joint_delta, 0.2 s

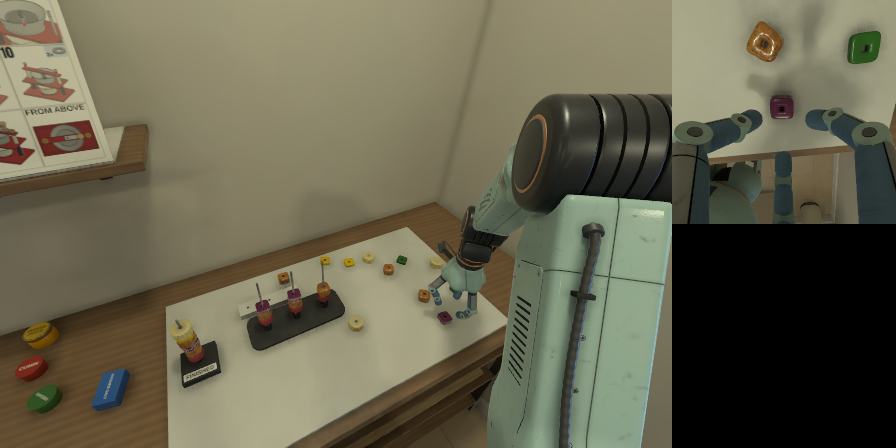R joints 41 24 115 6 37 81, 329 -295 85, 1 0 -100, -60 -80 0, 48, tips 0 -32 147, 27 16 146, -28 15 147. Torso joints 309. Base. Camera 47 173 695, 71 -35 -61, -44 -90 0

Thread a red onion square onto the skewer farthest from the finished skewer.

R497525504503471498501t500499500i500500500m499501500 B500500500
